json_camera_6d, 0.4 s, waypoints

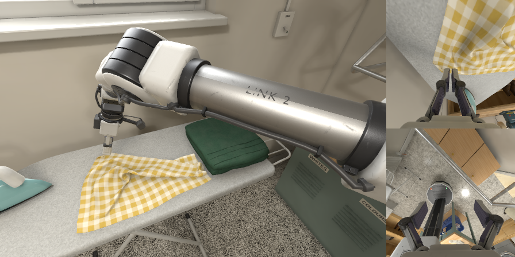R 889 -128 413, -4 76 64, 94 26 -24, 96. L -292 73 700, -30 81 50, 19 56 -80, 4. Camera 1461, 4 -76 -64
{"right": {"position": [0.889, -0.128, 0.413], "rotation": [0.351, -0.591, 0.726, 0.935, 0.257, -0.244], "gripper": 0.096}, "left": {"position": [-0.292, 0.073, 0.700], "rotation": [0.934, 0.150, 0.326, 0.191, 0.562, -0.805], "gripper": 0.004}}

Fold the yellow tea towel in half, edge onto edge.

{"right": {"position": [0.889, -0.128, 0.413], "rotation": [0.352, -0.592, 0.725, 0.935, 0.257, -0.243], "gripper": 0.096}, "left": {"position": [-0.313, 0.087, 0.705], "rotation": [0.841, 0.112, 0.530, 0.362, 0.612, -0.703], "gripper": 0.007}}
